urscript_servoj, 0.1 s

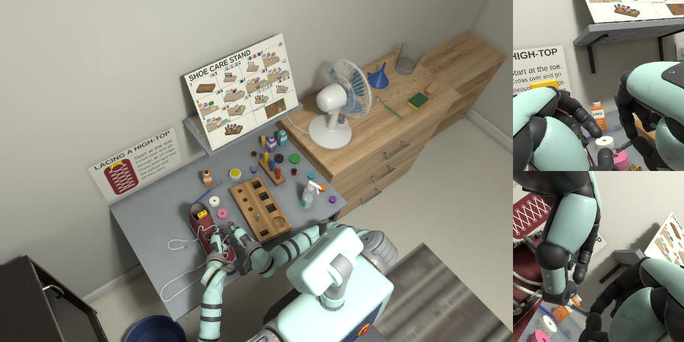R joints 47 17 -66 109 -2 -115 112, 507 8 123, 68 -9 -72, 73 -1 69, 0, tips 15 32 90, 16 43 92, 5 36 57. L joints 21 26 -25 117 40 -45 55, 509 41 125, 24 -71 -66, -90 8 -42, 6, tips 14 -26 91, 15 -53 92, 5 -37 62. Torso joints 233. Base. Camera -18 365 1505, 42 -36 -83, -62 -78 3
servoj([0.8130, 0.2904, -1.1542, 1.9058, -0.0305, -2.0028, 1.9562]) # right
rq_move(255) # right
set_thumb([0.015, 0.032, 0.090]) # right
set_index([0.016, 0.043, 0.092]) # right
set_middle([0.005, 0.036, 0.057]) # right
servoj([0.3615, 0.4524, -0.4297, 2.0448, 0.7049, -0.7938, 0.9527]) # left
rq_move(235) # left
set_thumb([0.014, -0.026, 0.091]) # left
set_index([0.015, -0.053, 0.092]) # left
set_middle([0.005, -0.037, 0.062]) # left
set_torso([0.233])
set_base([0.000, 0.000, 0.0000])

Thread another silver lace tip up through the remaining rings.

servoj([0.8134, 0.2909, -1.1542, 1.9053, -0.0306, -2.0012, 1.9568]) # right
set_thumb([0.015, 0.033, 0.090]) # right
set_index([0.017, 0.041, 0.090]) # right
set_middle([0.005, 0.037, 0.057]) # right
servoj([0.3641, 0.4573, -0.4413, 2.0189, 0.7242, -0.7324, 0.9229]) # left
